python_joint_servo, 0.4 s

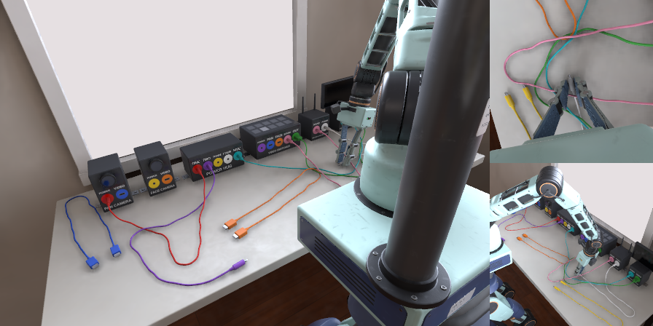R joints 52 50 15 100 -1 42 -135, 404 -256 803, -2 26 -97, 100 8 0, 18. Torso joints 367. Base. Camera -208 390 1303, 79 -36 -50, -46 -88 -10
arm.servo_j([0.915, 0.865, 0.265, 1.751, -0.024, 0.735, -2.358])
arm.gripper.move(0.018)
torso.move(0.367)
base.move(0.000, 0.000, 0.000)

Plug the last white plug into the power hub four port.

arm.servo_j([0.920, 0.869, 0.264, 1.740, -0.026, 0.741, -2.362])
